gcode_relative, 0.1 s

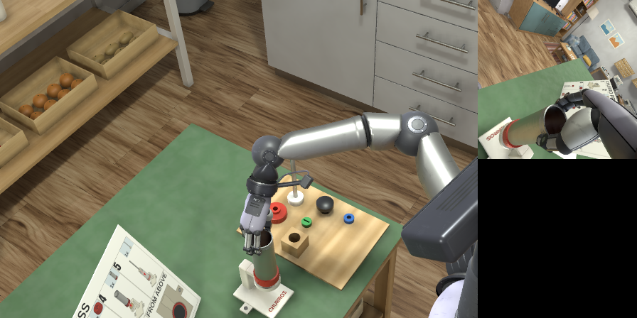R 504 -117 233, 0 -1 -100, 2 100 -1, 43, tips 13 12 105, 20 67 106, 5 68 105, -8 34 51. Base. Camera 52 589 1401, 38 -56 -73, -89 -44 -12

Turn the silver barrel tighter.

G91 G1 X-0.3 Y0.0 Z0.4 A0.0 B0.0 C-11.0 S28.8
M100 (index) -0.1 -1.2 -0.5
M100 (ring) 0.0 0.0 -1.4
